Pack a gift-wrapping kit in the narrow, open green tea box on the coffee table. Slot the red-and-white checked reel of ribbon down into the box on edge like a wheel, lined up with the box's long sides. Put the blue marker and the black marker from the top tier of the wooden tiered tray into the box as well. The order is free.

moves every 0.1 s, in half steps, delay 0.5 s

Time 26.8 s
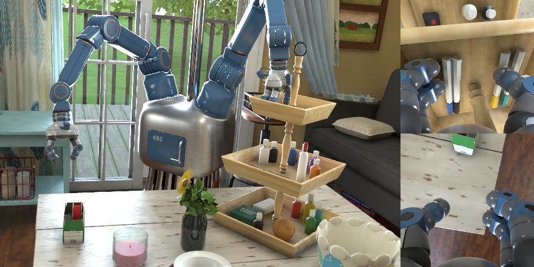C515 R394636634517591462409500458042t500467616i515531617m485531617e412530700 L574574633514599504565488575060t500542612i515459614m485460613e561489702

Lt500494498i500506498m500506499
Lt500501501i500501500m500500501
L501502502i500499501
hold
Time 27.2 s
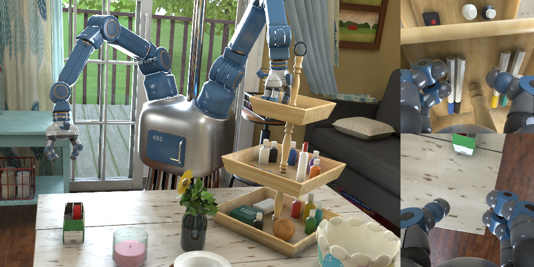C515 R394636634517591462409500458042t500467616i515531617m485531617e412530700 L574574633514599504565488575039t500531607i515469609m485470609e561489702

L500502500
L500502500
L500504500498500501500
L501506502
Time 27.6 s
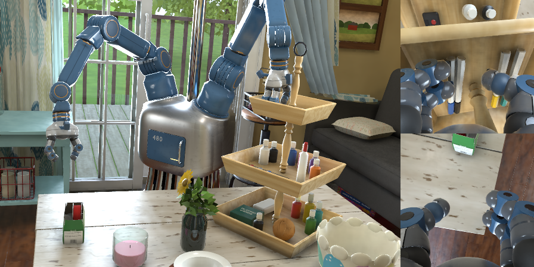C515 R394636634517591462409500458042t500467616i515531617m485531617e412530700 L574574633514599504565488575032t500528606i515473608m485473608e561489702

L501508502498500501500
L501510502497500502500i500498502
L501510502497500502500i500497502
L500512500498500504500i500496503
